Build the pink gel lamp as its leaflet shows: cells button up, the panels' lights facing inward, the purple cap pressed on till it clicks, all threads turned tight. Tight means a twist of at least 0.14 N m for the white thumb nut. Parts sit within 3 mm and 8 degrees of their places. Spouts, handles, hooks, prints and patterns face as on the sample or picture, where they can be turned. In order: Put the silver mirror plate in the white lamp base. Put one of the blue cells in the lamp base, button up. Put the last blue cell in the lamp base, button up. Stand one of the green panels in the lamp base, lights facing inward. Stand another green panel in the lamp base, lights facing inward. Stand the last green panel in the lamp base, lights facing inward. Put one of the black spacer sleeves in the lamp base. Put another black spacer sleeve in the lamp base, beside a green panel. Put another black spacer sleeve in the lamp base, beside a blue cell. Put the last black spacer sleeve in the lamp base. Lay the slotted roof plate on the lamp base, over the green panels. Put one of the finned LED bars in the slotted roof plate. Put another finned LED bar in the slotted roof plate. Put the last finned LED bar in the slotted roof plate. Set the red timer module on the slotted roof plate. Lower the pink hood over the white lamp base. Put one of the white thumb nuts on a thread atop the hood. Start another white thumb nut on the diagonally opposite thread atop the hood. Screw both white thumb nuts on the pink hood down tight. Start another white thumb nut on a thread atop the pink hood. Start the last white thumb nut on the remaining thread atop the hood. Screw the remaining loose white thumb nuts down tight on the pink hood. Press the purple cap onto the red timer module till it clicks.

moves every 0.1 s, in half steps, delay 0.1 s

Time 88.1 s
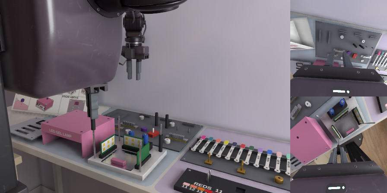C515 R465560412500600500553500415010e532461407 L491550495500600500591499458026e424453472

R500504498
hold
R500500498
hold
R500502498
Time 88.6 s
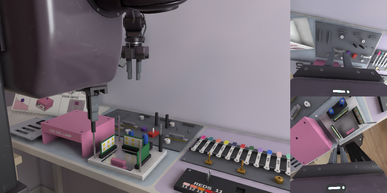C515 R465562412500600501553501415010e532462408 L491550495500600500591499458026e424453472

R500520498
R500542498
R502560498
R502582498
